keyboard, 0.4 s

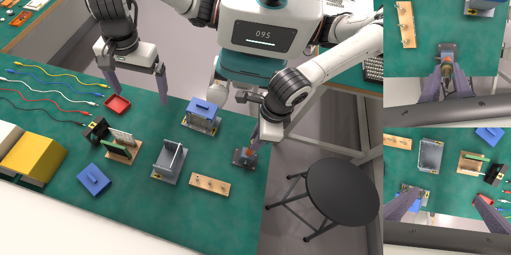R -143 461 368, 0 100 0, -96 0 27, 128. L 195 585 280, 0 100 0, 17 0 98, 26. Base. Camera 735, 0 87 50, 100 0 0

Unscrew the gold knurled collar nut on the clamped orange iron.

L> s1 q17 z15
